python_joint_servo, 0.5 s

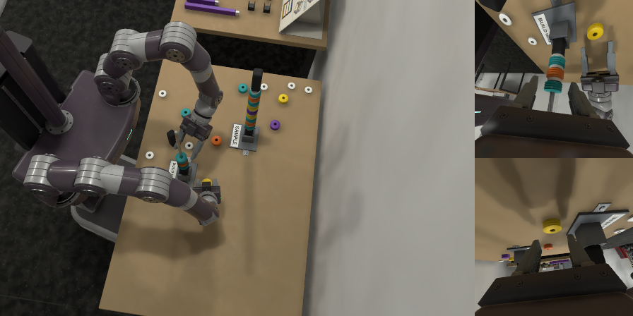R joints -16 72 6 77 -121 -54 30, 429 78 58, -32 63 -71, -89 -45 0, 52. L joints 16 29 25 115 -125 -51 13, 333 119 191, -13 -70 -70, 99 -17 -1, 60. Torso joints 680. Base. Camera 682 -371 1568, -12 36 -93, 92 40 4
right.servo_j([-0.282, 1.263, 0.103, 1.350, -2.111, -0.937, 0.527])
right.gripper.move(0.052)
left.servo_j([0.280, 0.499, 0.443, 2.005, -2.177, -0.890, 0.232])
left.gripper.move(0.060)
torso.move(0.680)
base.move(0.000, 0.000, 0.000)

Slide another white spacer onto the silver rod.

left.servo_j([0.633, 0.658, 0.431, 1.860, -2.237, -0.898, 0.249])
